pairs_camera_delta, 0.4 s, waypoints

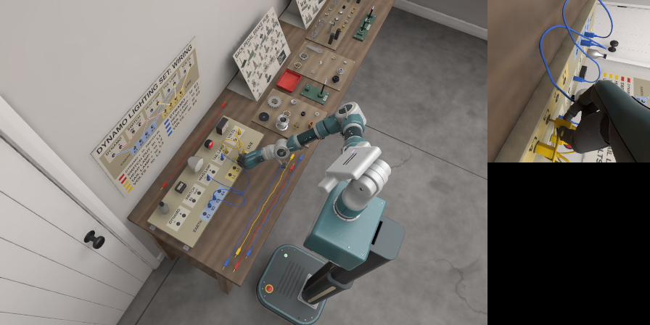R -16 -19 1641, -66 -21 72, -62 70 -37, 0, tips 16 37 124, 16 60 125, 6 45 65, -10 43 57, -22 41 52. Base. Camera 1482, 2 -46 -89

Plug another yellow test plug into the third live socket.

position x=+0 y=+0 z=+2 grip=-1 thumb thumb_x=+1 thumb_y=+15 thumb_z=-5 index index_x=+3 index_y=-16 index_z=-6 middle middle_x=+0 middle_y=+0 middle_z=-1 ring ring_x=+0 ring_y=+0 ring_z=+0 little little_x=+0 little_y=+0 little_z=+1 | base forward=+0 left=+0 turn_left=+0.0
